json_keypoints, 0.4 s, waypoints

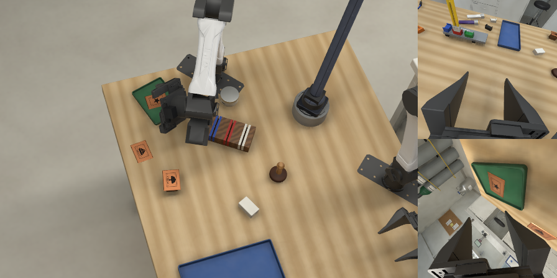R 240 -345 78, 10 -85 -51, 39 50 -77, 70. L 297 365 127, 71 -44 -54, -55 -83 -5, 75. Camera 1069 260 1696, -43 -23 -87, -54 84 4
{"right": {"points": [228.0, -242.6, 139.9, 221.8, -367.8, 113.1, 257.2, -322.4, 43.9]}, "left": {"points": [211.6, 418.1, 192.7, 270.7, 325.4, 125.1, 323.4, 404.3, 129.7]}}

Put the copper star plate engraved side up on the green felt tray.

{"right": {"points": [230.7, -239.8, 165.3, 224.3, -365.1, 139.0, 259.8, -319.9, 69.6]}}
